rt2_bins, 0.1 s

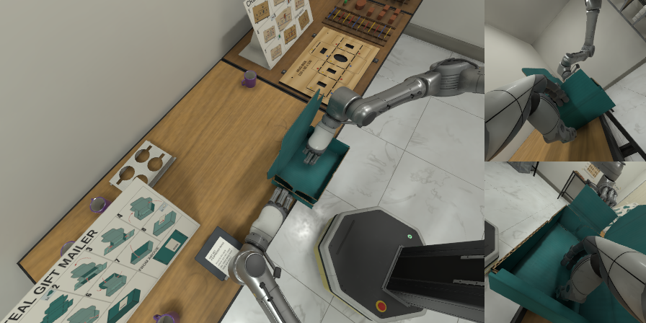R 551 -57 750, 5 -1 -100, 1 100 -1, 43, tips 14 21 134, 26 81 135, 7 80 136, -11 43 71. L 550 201 820, 12 -65 -75, -3 76 -65, 57, tips 13 -14 134, 25 -87 135, 7 -87 135, -11 -88 131. Base. Camera 528 393 1548, 27 -31 -91, -81 -58 -4

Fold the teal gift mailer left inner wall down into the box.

0 128 128 128 128 128 128 137 128 128 128 128 128 128 128 128 128 128 128 128 129 118 130 124 129 126 114 128 128 128 128 128 128 128 128 128 128 128 128 128 128 128
